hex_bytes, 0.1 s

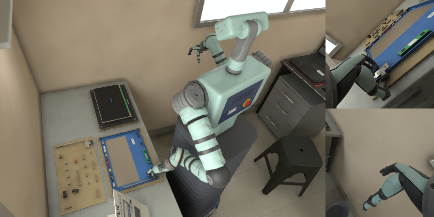R 296 943 1351, 0 100 0, -59 0 81, 81, tips 13 -10 103, 18 89 104, 3 90 105. L 67 1176 612, -11 99 6, 93 8 37, 27, tips 13 -12 91, 14 -66 92, 5 -37 55. Base. Camera 2005, 7 73 68, 100 -9 0

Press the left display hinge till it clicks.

8008008008008008000008008008008008008008008008008047FD7D9800800800A7B800800800800800800800800800800800800
